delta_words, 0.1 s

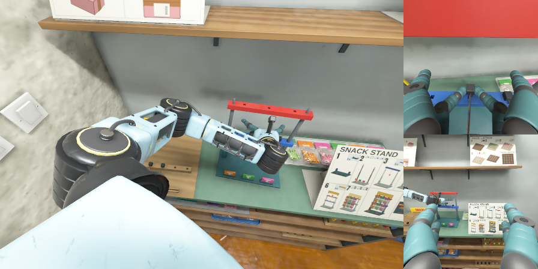R 460 277 -172, 11 5 99, 99 0 -11, 112, tips 19 -66 131, 19 66 131, -19 66 131, -19 -66 131. L 240 493 446, 19 40 89, 98 0 -21, 112, tips 18 75 127, 19 -75 127, -19 -14 133, -19 13 132. Base. Head 48 50. Camera 750, 0 77 64, 100 0 0

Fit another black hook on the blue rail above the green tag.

R right 0 tipaway 0t500500499i500500499r500500500 L left 2 down 1t500500500i500500500m500514495r500487495 B500500500
